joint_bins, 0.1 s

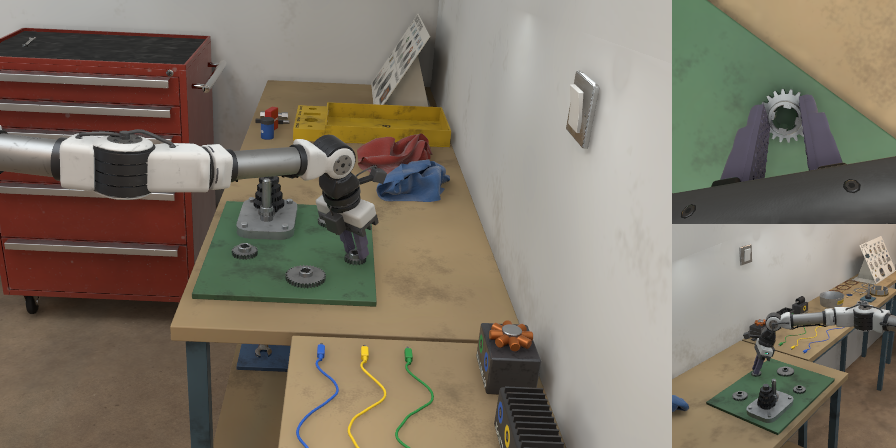R joints 6 87 -95 45 -83 65 -16, 948 262 37, 21 29 -93, 81 -59 0, 25. Torso joints 635. Camera 1034 -1051 699, -9 90 -42, 99 12 4

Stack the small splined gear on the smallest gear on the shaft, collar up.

129 130 128 131 128 129 130 0 128
